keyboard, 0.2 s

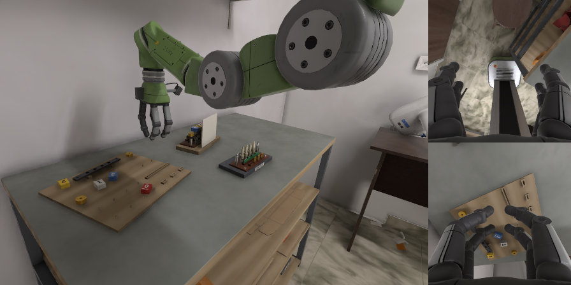R -164 236 640, -1 100 -3, 68 -1 -74, 17, tips 18 -16 147, 18 16 147, -18 16 147, -18 -16 147. L -255 166 66, 0 100 0, 16 0 99, 126, tips 18 74 147, 18 -74 147, -18 -74 147, -18 74 147. Base. Camera 357, 2 37 93, 100 -6 0

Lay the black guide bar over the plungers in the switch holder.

R> a53 f9 s15 q7 l1
